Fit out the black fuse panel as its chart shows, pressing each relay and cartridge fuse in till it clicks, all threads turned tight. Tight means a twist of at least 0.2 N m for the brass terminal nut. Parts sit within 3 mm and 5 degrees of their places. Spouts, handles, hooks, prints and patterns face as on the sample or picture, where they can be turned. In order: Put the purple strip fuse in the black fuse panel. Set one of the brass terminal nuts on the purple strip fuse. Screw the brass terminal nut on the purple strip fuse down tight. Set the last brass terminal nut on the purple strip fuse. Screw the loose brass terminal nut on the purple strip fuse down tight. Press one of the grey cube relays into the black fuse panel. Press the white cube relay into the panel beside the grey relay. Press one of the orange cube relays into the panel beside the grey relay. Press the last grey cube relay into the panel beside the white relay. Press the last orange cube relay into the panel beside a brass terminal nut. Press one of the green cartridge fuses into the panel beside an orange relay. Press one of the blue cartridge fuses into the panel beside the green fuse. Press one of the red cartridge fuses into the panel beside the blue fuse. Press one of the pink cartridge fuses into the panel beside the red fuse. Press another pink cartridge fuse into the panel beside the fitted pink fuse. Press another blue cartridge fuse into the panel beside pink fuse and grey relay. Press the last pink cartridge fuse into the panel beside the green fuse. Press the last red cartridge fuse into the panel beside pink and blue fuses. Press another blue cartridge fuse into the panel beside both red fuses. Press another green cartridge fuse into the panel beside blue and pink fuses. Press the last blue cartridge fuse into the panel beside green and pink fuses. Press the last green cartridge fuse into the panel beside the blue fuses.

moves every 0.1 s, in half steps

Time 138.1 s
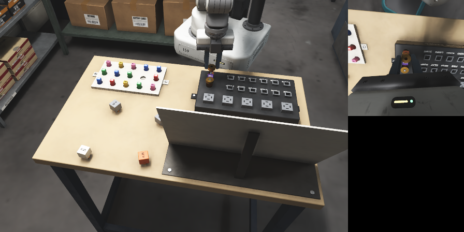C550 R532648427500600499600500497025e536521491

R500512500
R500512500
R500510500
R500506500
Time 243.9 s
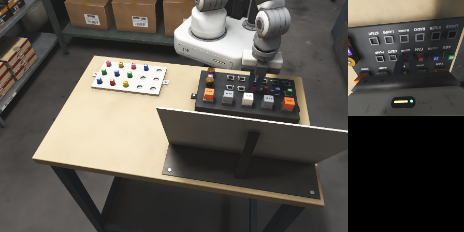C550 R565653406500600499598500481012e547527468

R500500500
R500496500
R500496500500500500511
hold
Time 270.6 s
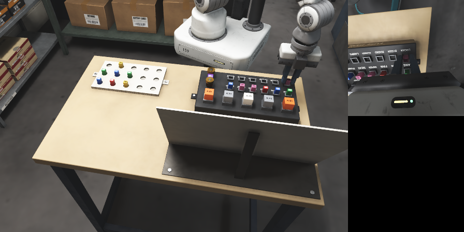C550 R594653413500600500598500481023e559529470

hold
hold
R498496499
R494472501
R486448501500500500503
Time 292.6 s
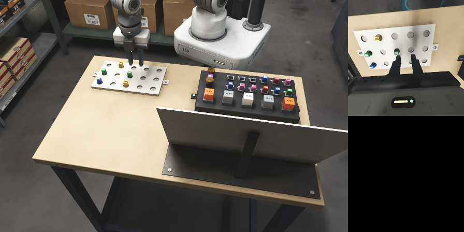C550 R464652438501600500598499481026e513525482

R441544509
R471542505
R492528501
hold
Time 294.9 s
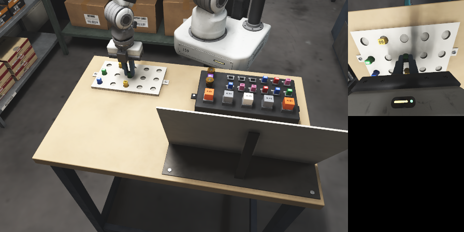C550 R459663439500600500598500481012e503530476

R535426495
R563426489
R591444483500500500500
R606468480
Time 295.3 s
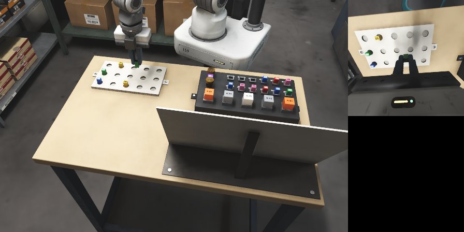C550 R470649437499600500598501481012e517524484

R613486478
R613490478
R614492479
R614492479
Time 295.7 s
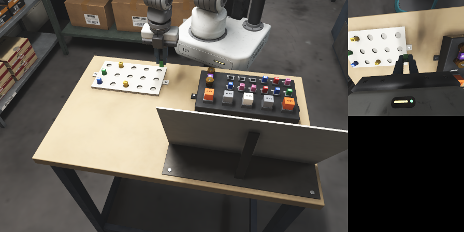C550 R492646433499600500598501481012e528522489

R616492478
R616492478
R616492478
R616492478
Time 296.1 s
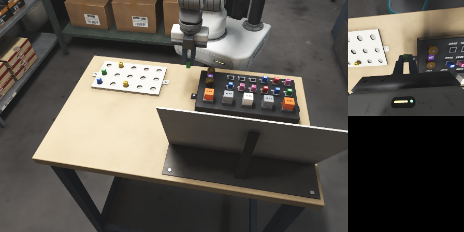C550 R515644428499600500598501482012e534521493

R614492477
R614492477
R616492478
R617492476
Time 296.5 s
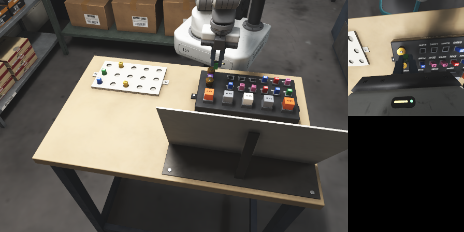C550 R538643424499600500598501482012e537521493

R617492476
R613496475
R602514479
R583532483
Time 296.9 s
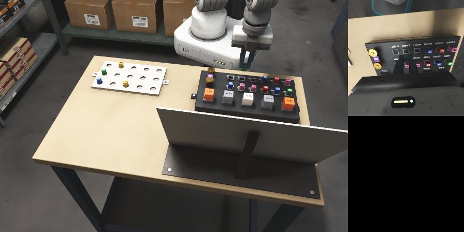C550 R560642420499600500598501482012e541522487

R551542487
R523540493
R504526498
R500512500
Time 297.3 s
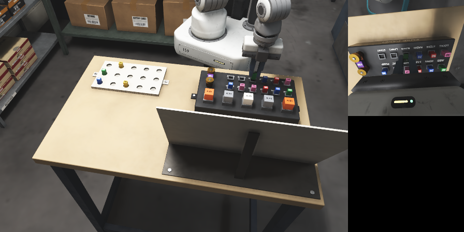C550 R567650418500600500598500482012e545524480

hold
hold
hold
R500506500
R500512500
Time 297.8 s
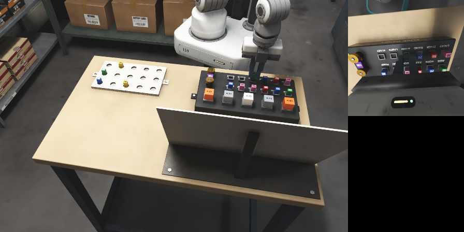C550 R567650418500600500598500481012e546524479

R500518500500502500500
R498522499
R498528499
R500532500
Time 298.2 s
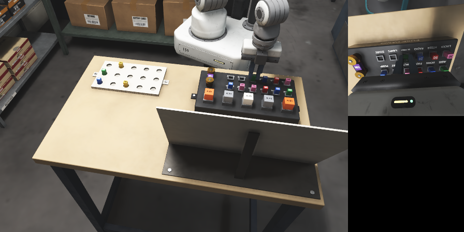C550 R567653418500600500598500481012e546524477

hold
R500524500
hold
hold
R500510500
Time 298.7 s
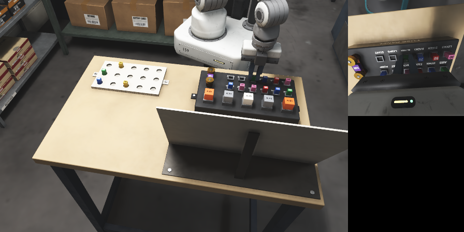C550 R567653418500600500598500481012e546524477

R500500500
R500496500
R500496500500500500511
hold
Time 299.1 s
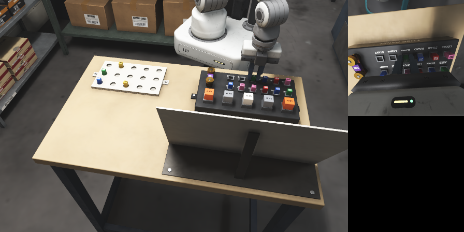C550 R567653418500600500598500481020e546524477

hold
hold
R500496500
R494476501
R486456501500500500503
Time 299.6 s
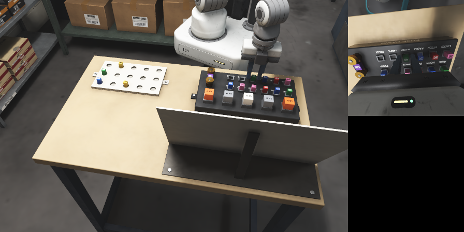C550 R567651418500600500598500481023e546524479

R455454505
R423468510
R397490509
R389502510
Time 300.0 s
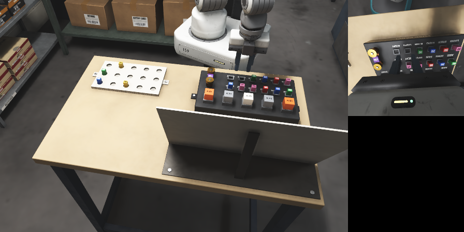C550 R553644419500600500598500481026e540522487

R387510512
R386510513
R385512512500498503500
R386510511
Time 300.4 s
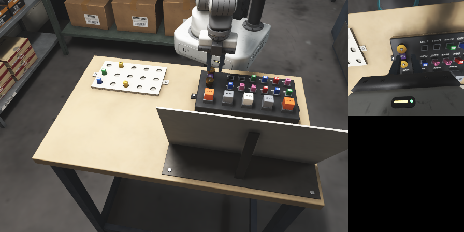C550 R531646422501600500598499481026e535521488

R386512511
R385510512
R385512512
R384510509
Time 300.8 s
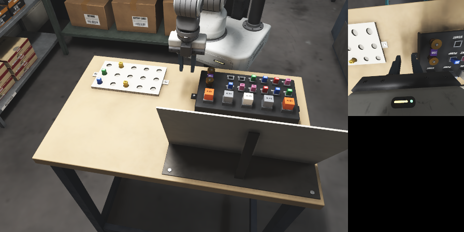C550 R508648424500600500598500481026e530522486

R384510509
R384510509
R386512511
R386510511
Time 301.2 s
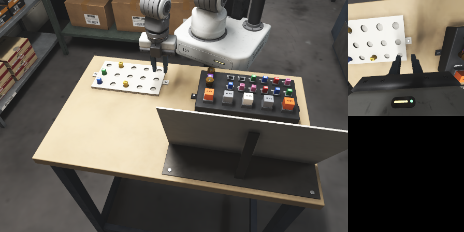C550 R485650426500600500598500481026e521524481

R384510509
R383510511
R383512511
R384512509
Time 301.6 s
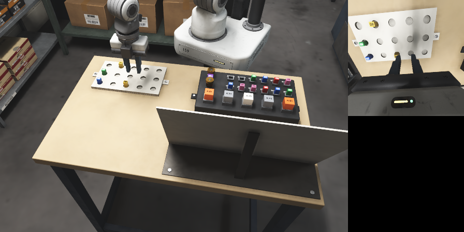C550 R462652429500600500598500481026e510528477

R384510509
R387510509
R396514511
R411520508
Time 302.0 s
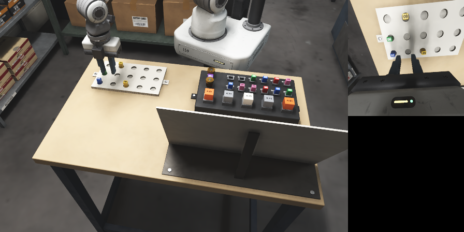C550 R440654431500600500598500481026e497534474

R439526505
R468528502
R489520501
hold
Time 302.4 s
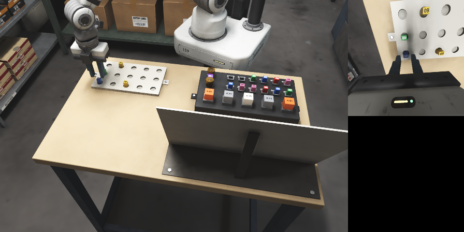C550 R432659431500600500598500481026e490538471

hold
hold
R500500500
R500506500
R502514501
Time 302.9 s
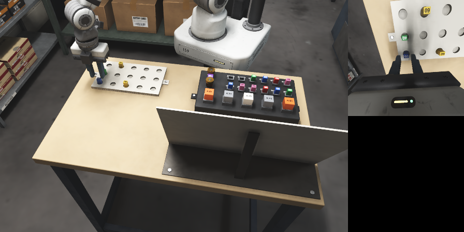C550 R432660431499600500598501481026e489538471

R502522501500500500497
R500524500
R500520500
R500512500
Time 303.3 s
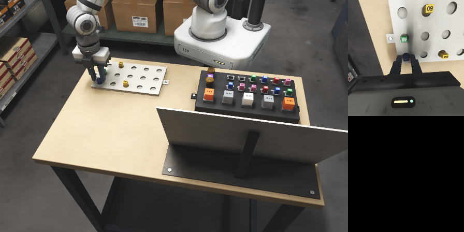C550 R432664431499600500598501481023e487540470

R502506501
hold
hold
R499500502500502500476
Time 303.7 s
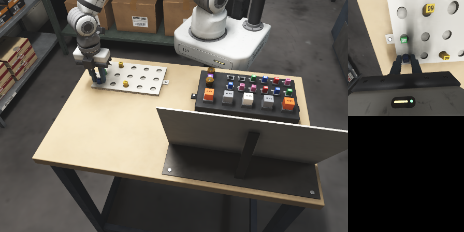C550 R432665432499600500598501481023e487540470

hold
hold
hold
hold
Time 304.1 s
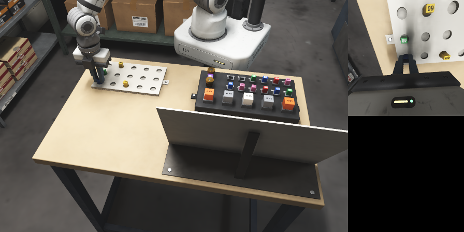C550 R432665432499600500598501481012e487540470

hold
R501494498
R507472498
R518450499
R551444497
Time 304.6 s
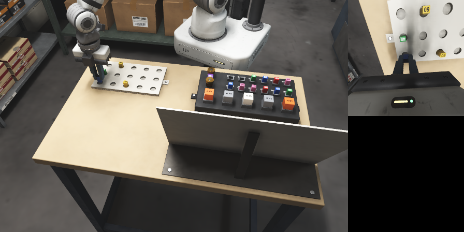C550 R433660431499600500598501481012e490538471

R585454494
R608468490
R614478489
R617486489500498497500
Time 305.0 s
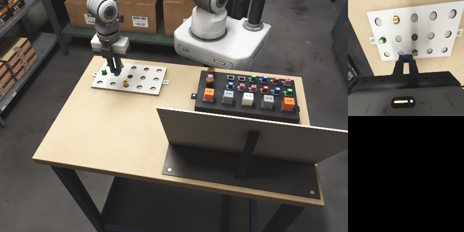C550 R452653430499600500598501480012e504530475

R617488489
R618486490
R618486490
R617486489
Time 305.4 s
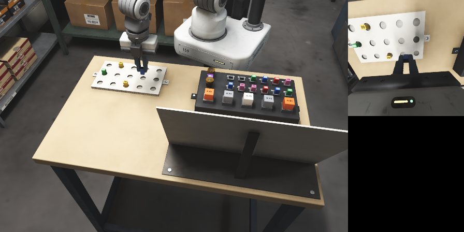C550 R476650428499600500598501481012e517525480

R617486489
R617486489
R617486489
R617486489
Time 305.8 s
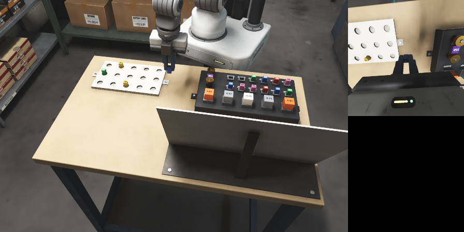C550 R499647425499600500598501481012e528522485

R617486489
R617486489
R617486489
R618486488
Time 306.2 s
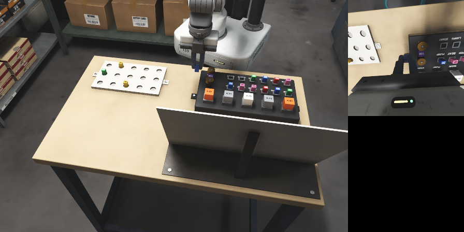C550 R522644423499600500598501481012e534521490

R618486488
R618488488
R615492488
R603508488
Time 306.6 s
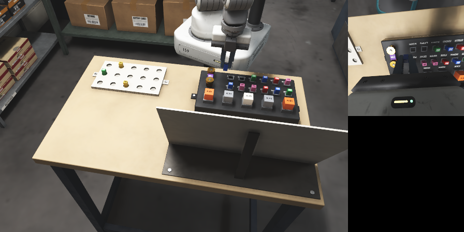C550 R546642421499600500598501481012e538521491

R586526490
R553540492
R525540495
R507526498
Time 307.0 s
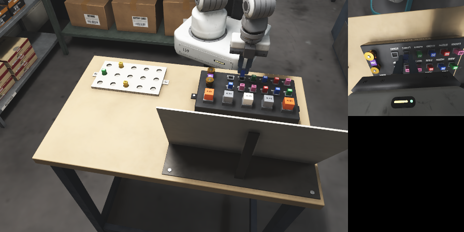C550 R558649420500600500598500481012e542522483

hold
hold
hold
hold
R498506499
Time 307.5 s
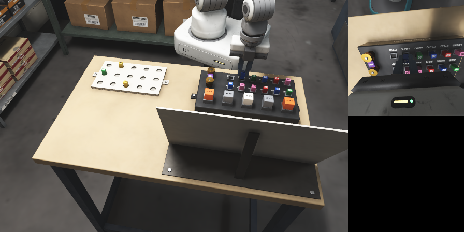C550 R558650420500600500598500481012e542523482

R497514500
R499520502
R500522500
R498526499
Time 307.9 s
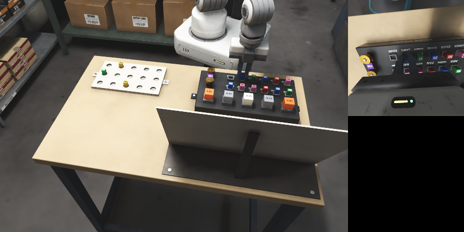C550 R558652420500600500598500481012e543523480

R498530499
R498528499
hold
hold
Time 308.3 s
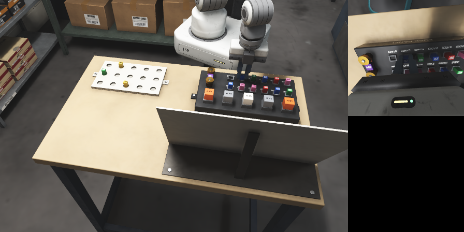C550 R558653420500600499598500481012e543523479

R500510500
R500498500
R500496500
R500496500500500500511
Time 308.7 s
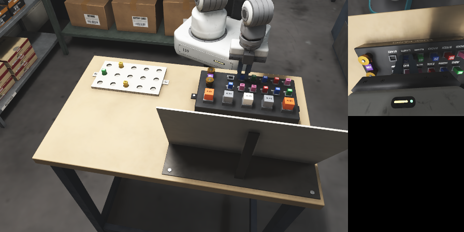C550 R558653420500600500598500481012e543524480

hold
hold
hold
R497494500
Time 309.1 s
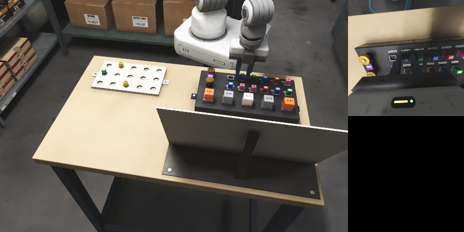C550 R558653420500600500598500481023e543523480

R494472501
R487450503500500500503
R460446509
R428460516
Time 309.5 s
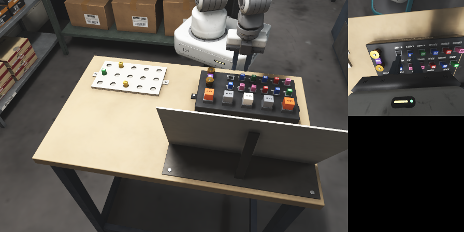C550 R553644421500600500598500481026e540522487

R402482519
R391502523
R387512522
R384516522
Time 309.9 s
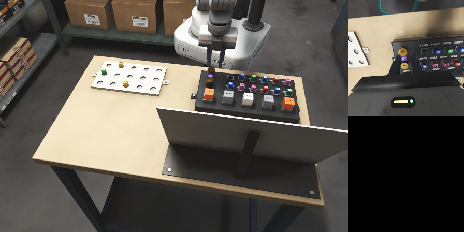C550 R531644425501600500598499481026e536521493

R386514521
R386516521
R386516521
R384516522
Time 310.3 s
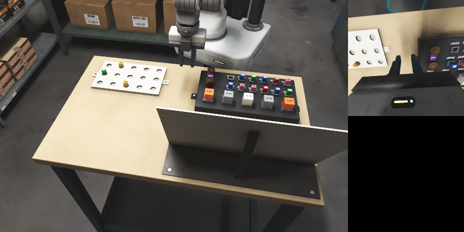C550 R508647429501600499598499481026e532521491

R384516522
R384514522
R386514521
R386514521
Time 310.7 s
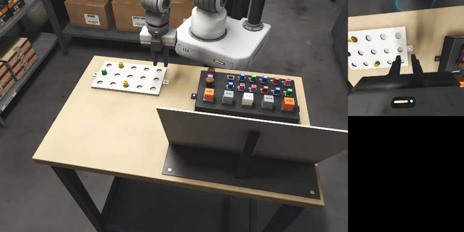C550 R486649434501600499598499481026e525522487

R384516522
R383516521
R383516521
R384514519
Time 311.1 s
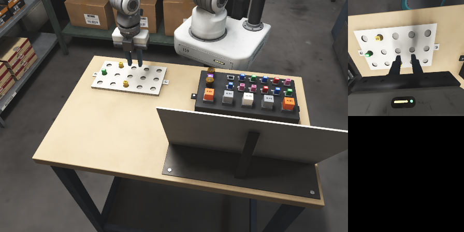C550 R463652438501600499598499481026e513526482

R384514522
R386514521
R394518520
R408520515
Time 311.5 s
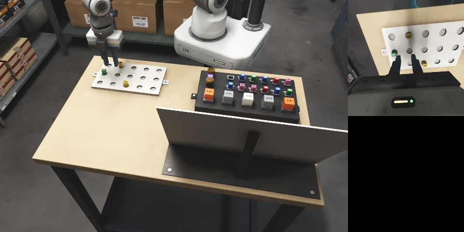C550 R441656442501600499598499481026e499531479

R436524512
R461526507
R485518503
hold
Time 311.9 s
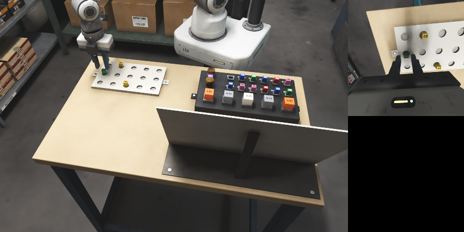C550 R434660444500600500598500481026e491535478

R500500500
hold
hold
R502508501
R502518501500500500497
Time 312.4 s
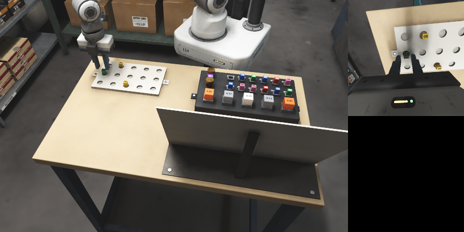C550 R434660444500600500598500481026e491535477

R500524503
R499524502
R500516500
hold
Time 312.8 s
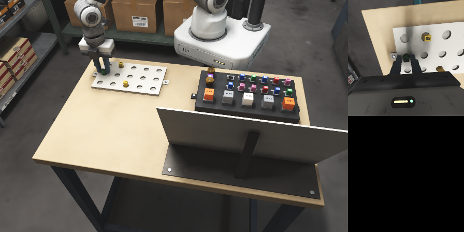C550 R434665444500600500598500481023e489537476

R500502500
R500500500500500500476
hold
R500500500
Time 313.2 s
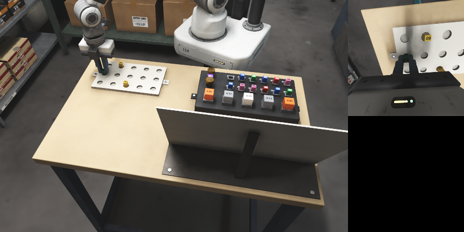C550 R434665444500600500598500481013e489537476

hold
R502496501
R507474498
R518450497
R552442490
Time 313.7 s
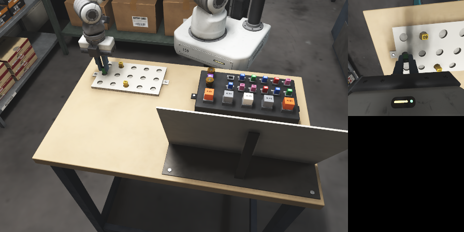C550 R435660443500600500598500481012e492534478

R584452485
R609468480
R614480479
R617486479
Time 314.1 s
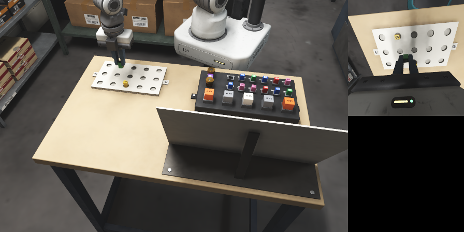C550 R454653440499600500598501481012e507527481

R616486478
R619486478
R619486478
R616486478
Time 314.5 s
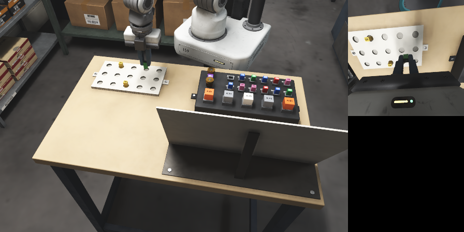C550 R478650435499600500598501481012e520523485

R616486478
R616486478
R619486478
R617486476
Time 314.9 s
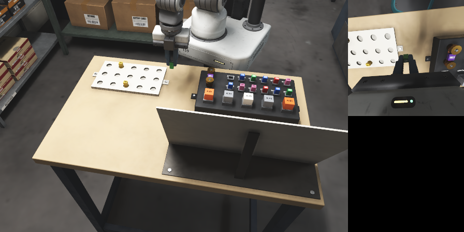C550 R501647431499600500598501481012e530521490

R617486476
R617484476
R617484476
R617486476
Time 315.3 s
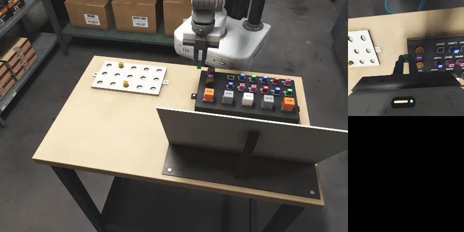C550 R524644426499600500598501481012e535521494

R614490477
R604506479
R588522481
R557536487
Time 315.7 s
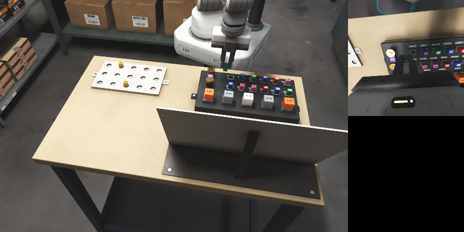C550 R545645423499600500598501481012e538521490

R528538491
R507526498
hold
hold
